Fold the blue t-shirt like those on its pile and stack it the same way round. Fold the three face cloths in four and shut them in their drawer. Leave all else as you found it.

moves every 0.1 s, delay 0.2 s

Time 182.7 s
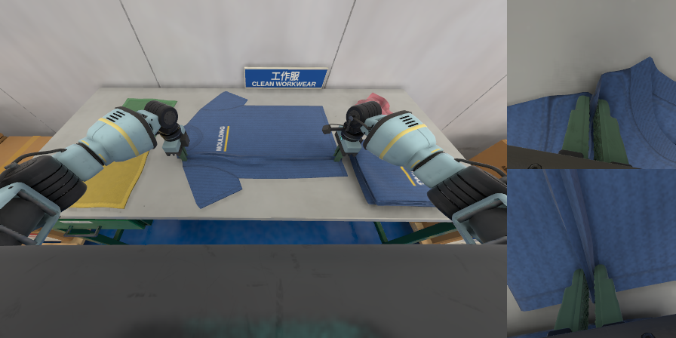C554 R585639360500600500501500600008e607576286 L431640361500600500501500600006e400572292 E500555

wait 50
R500497499 L499497499
R500491499 L498491499
R500482499 L498482500500500500495e493489501
R499476498 L498476499
R499472498 L497472497
R499471497 L498471497
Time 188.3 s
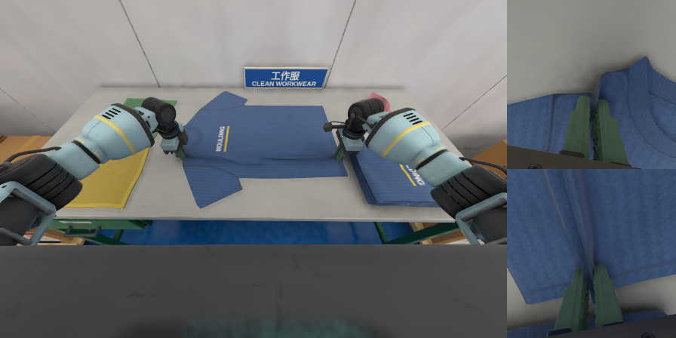C554 R585635360500600500501500600008e608574286 L430636361500600500501500600004e398570291 E500555

R498470496501500500500 L498470497501500500500
R498470497503500500500 L498470497502500500500
R499471496505500500500 L498470496504500500500
R498471495506500500500 L497471496506500500500
R498471495506500500500 L497471495507500500500
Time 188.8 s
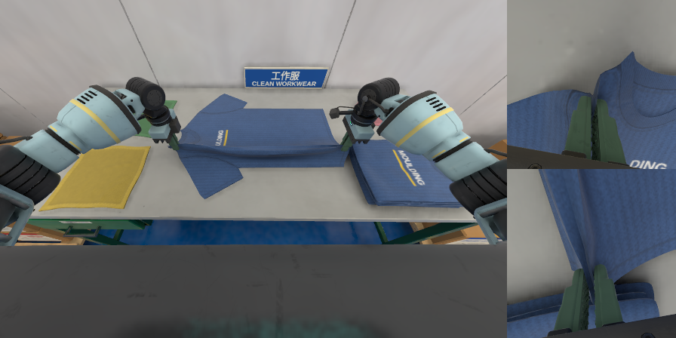C554 R584619358500600502501498600008e613569285 L429620359500600502501498600003e393564290 E500555

R498471494506500500500 L498470494507500500500
R499471493506500500500 L498471493506500500500
R499471492506500500500 L498471493506500500500e486487491
R499472491506500500500 L498471492506500500500
R498471491507500500500 L498471490506500500500
